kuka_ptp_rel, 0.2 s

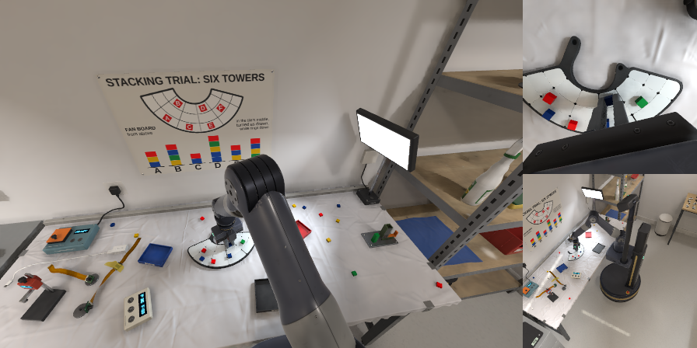R joints -24 56 80 1 44 -3, 518 205 22, 0 1 -100, 44 -90 -1, 14. Torso joints 470. Base. Head -8 38. Camera 27 142 758, 78 -11 -62, -14 -99 0

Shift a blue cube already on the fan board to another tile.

PTP_REL {A1 0.00, A2 0.01, A3 -0.02, A4 -0.05, A5 0.04, A6 0.03}
GRIP(27.7)
